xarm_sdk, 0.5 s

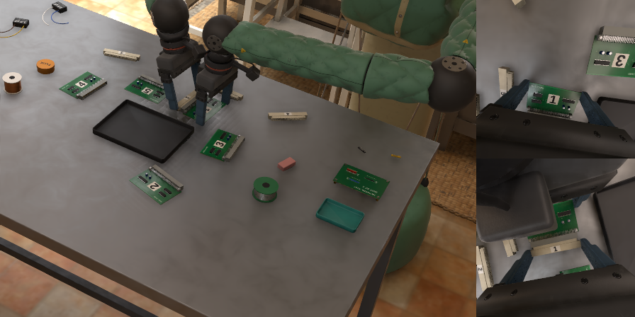R 735 -253 18, 0 29 -96, 100 0 0, 94. L 734 -173 13, 0 -1 -100, 100 1 0, 99. Camera 2033 610 1153, -67 -36 -65, -54 83 10
right.set_servo_cartesian([735.0, -252.8, 18.4, -179.9, -16.8, 90.2])
right.set_gripper_position(725)
left.set_servo_cartesian([734.3, -173.2, 13.2, 179.8, 0.8, 90.8])
left.set_gripper_position(763)

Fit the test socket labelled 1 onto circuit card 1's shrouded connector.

right.set_servo_cartesian([735.0, -259.5, 17.9, -179.7, -9.0, 90.2])
right.set_gripper_position(848)
left.set_servo_cartesian([733.9, -164.5, 13.7, 180.0, 1.1, 90.4])
left.set_gripper_position(848)
